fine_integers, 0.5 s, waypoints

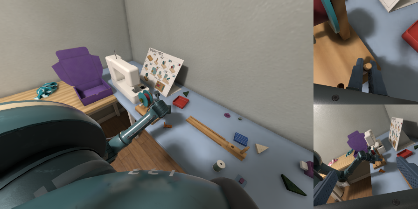R 363 -256 354, 24 97 -7, 93 -25 -27, 110. L 506 273 57, 58 34 -74, 51 -86 0, 11. Base. Head 32 43. Camera 99 44 537, 62 39 -68, 53 -85 0
36284,-25635,35394,-15361,-8948,-11588,11000,50563,27334,5654,-26747,-7320,-10259,1080,0,0,0,5602,7461

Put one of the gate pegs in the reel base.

36341,-25607,35396,-15366,-8946,-11581,11000,50570,27333,5211,-26815,-7304,-10106,0,-2,-12,-1,5597,7460
